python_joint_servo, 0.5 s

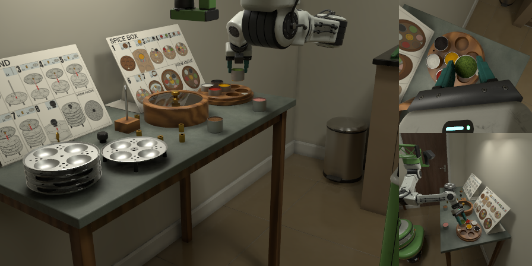R joints 97 79 -85 90 -128 71 51, 725 -503 127, 33 -49 -81, -83 -56 0, 51. Torso joints 423. Base. Camera -216 1054 546, 55 -76 -35, -81 -58 -2
arm.servo_j([1.697, 1.386, -1.491, 1.569, -2.236, 1.234, 0.898])
arm.gripper.move(0.051)
torso.move(0.423)
base.move(0.000, 0.000, 0.000)

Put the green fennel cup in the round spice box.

arm.servo_j([1.487, 1.366, -1.443, 1.132, -2.213, 1.091, 0.722])
arm.gripper.move(0.040)
